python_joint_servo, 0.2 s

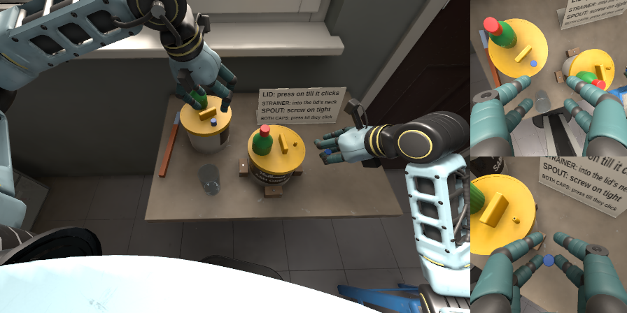R joints 13 27 -12 129 43 -95 84, 461 -146 145, 42 38 -82, 68 -73 1, 13, tips 19 -15 131, 19 14 131, -19 15 131, -19 -15 132. L joints 90 52 -73 120 -90 92 -24, 443 137 262, 23 -15 -96, -4 -99 15, 46, tips 19 31 131, 19 -31 131, -19 -31 131, -19 31 131. Torso joints 605. Base. Camera 120 15 580, 51 11 -85, 21 -98 0
right.servo_j([0.224, 0.478, -0.216, 2.253, 0.758, -1.662, 1.458])
right.gripper.move(0.013)
right.move_thumb(0.019, -0.015, 0.131)
right.move_index(0.019, 0.014, 0.131)
right.move_middle(-0.019, 0.015, 0.131)
right.move_ring(-0.019, -0.015, 0.132)
left.servo_j([1.569, 0.900, -1.267, 2.090, -1.578, 1.605, -0.410])
left.gripper.move(0.046)
left.move_thumb(0.019, 0.031, 0.131)
left.move_index(0.019, -0.031, 0.131)
left.move_middle(-0.019, -0.031, 0.131)
left.move_ring(-0.019, 0.031, 0.131)
torso.move(0.605)
base.move(0.000, 0.000, 0.000)

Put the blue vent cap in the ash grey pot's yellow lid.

right.servo_j([0.430, 0.391, -0.338, 2.155, 0.840, -1.741, 1.403])
right.move_middle(-0.019, 0.012, 0.130)
right.move_ring(-0.019, -0.012, 0.131)
left.servo_j([1.569, 0.902, -1.268, 2.091, -1.578, 1.605, -0.410])
left.move_middle(-0.019, -0.030, 0.130)
